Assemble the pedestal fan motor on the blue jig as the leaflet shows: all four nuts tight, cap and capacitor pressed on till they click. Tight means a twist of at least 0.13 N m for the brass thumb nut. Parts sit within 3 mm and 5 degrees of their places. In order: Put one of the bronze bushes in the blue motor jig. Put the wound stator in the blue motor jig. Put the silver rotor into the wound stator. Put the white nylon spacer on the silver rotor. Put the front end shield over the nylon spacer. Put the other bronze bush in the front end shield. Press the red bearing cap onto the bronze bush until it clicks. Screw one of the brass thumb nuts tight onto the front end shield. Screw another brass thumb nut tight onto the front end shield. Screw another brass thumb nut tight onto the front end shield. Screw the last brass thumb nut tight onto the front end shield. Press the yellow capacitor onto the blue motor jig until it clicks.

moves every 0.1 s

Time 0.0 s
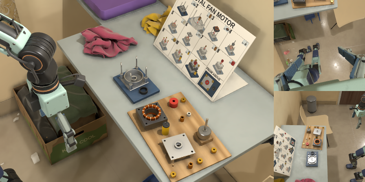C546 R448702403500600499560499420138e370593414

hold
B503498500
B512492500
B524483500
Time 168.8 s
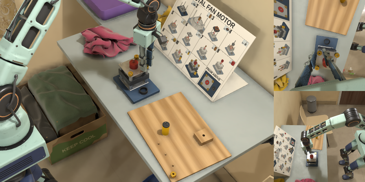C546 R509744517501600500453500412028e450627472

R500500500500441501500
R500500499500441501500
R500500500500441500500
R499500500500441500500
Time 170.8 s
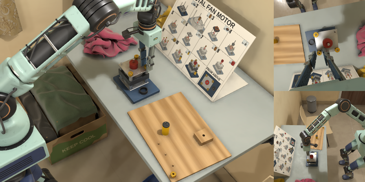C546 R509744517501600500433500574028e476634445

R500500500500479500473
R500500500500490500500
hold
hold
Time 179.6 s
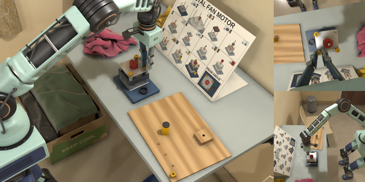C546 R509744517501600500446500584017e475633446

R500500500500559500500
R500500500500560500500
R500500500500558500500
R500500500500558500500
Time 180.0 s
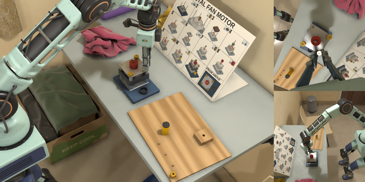C546 R509744517501600500531500595017e470629452

R500500500500559500500
R500500500500559500500
R500500500500560500500
R500500500500559500500
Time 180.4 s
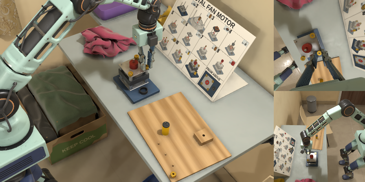C546 R509744517500600500594500535017e465627457

R500500500500559500500
R500500500500559500500
R500500500499559500500
R500500500499559500500
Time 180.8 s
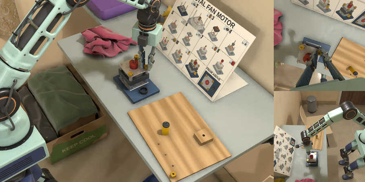C546 R509744517500600500586500449017e459626463

R500500500500559500500
R500500500500559500500
R500500500500558500500
R500500500500558500500
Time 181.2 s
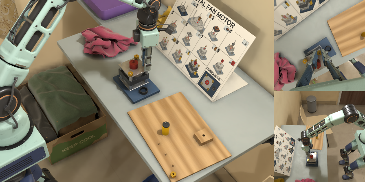C546 R509744517500600500514500401017e454626468

R500500500500559500500
R500500500500559500500
R500500500500559500500
R500500500499558500500
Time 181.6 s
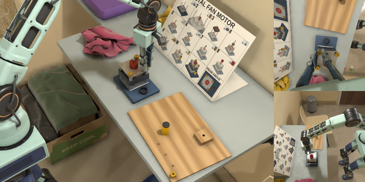C546 R509744517500600500431500427017e449627474

R500500500499558500500
R500500500500559500500
R500500500500559500500
R500500500499558500500
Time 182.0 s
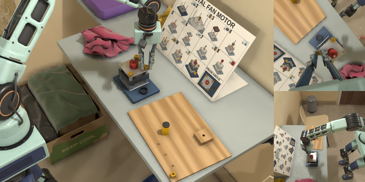C546 R509744517500600500400500508017e444630479

R500500500499559500500
R500500500499559500500
R500500500500554500500
R500500500500534500500
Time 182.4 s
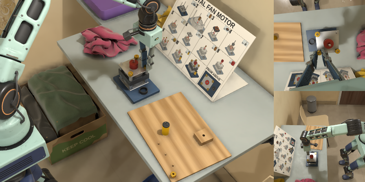C546 R509745516500600500441500581017e439633485

hold
hold
hold
R500500500500500500510
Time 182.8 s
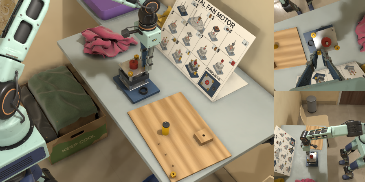C546 R509745516500600500450500587017e439634485

hold
hold
hold
R500500500499490500500
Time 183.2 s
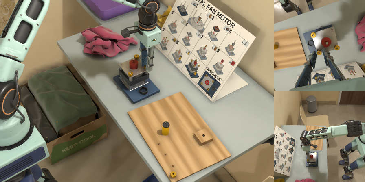C546 R509745516500600500448500586028e439634485

R500500500499472500500
R500500500500456500500
R500500500501447500500
R500500500500443500500
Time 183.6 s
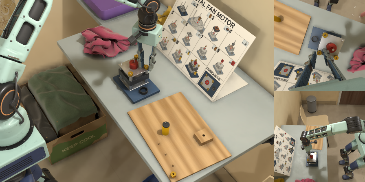C546 R509745517500600500406501534028e442631482

R500500500500442500500
R500499500500441500500
R500500499500441500500
R500500500500442500500
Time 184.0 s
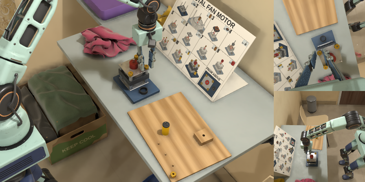C546 R509745517501600500415500447028e447628476

R500500500500442500500
R500500499500441500500
R500500499500441501500
R500500500500441501500
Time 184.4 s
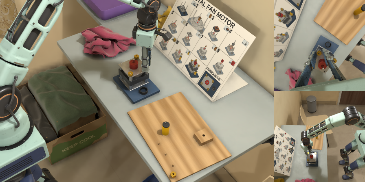C546 R509744517500600500487500401028e452626470

R500500501500441500500
R500500500500441500500
R500500500500441500500
R501500500500441500500
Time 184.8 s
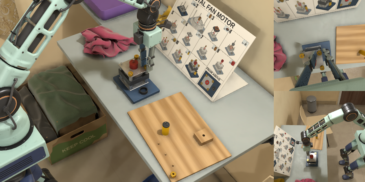C546 R509744517501600500570500428028e457626465

R500500500500442500500
R500500500500442500500
R500500500500441500500
R500500500500441500500
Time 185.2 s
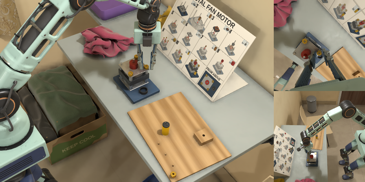C546 R509744517501600500600499509028e463627459

R500500500499442500500
R500500500499441500500
R500500500500441500500
R500500500500442500500
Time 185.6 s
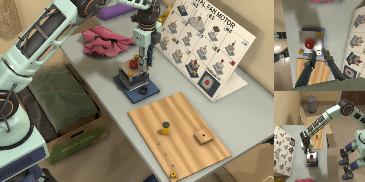C546 R509744517501600500555499583028e468628454

R499501500500442501500
R500501500500442501500
R500500500500441500500
R500500500500444500500
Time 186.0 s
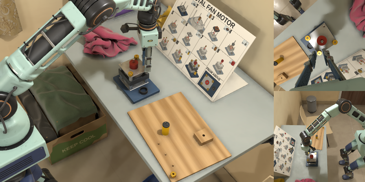C546 R509744517501600500470500596028e474632449

R500500500500449500500
R500500500500459500500
R500500500500473500500
R499500500500485500473
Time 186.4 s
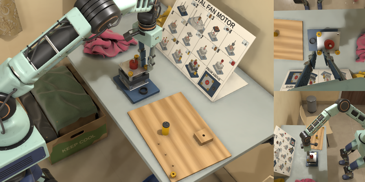C546 R509744517501600500426501567027e477634445

hold
hold
hold
hold
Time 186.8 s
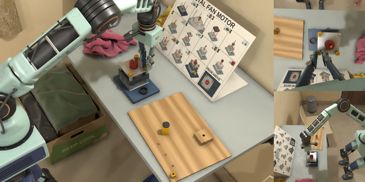C546 R509744517501600500424501565018e477634445

hold
R500500500500512500500
R500500500501533500500
R500500500501549500500
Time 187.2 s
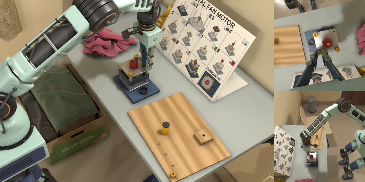C546 R509744517501600501450500586018e476633446

R500500500500556500500
R500500500500558500500
R500500500500559500500
R500500500500559500500
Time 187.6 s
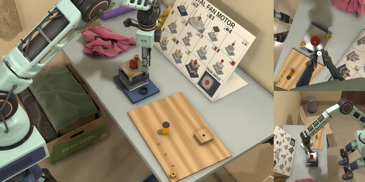C546 R509744517501600500535499594018e471630451

R500500500500558500500
R500500500500558500500
R500500500500559500500
R500500500500559500500
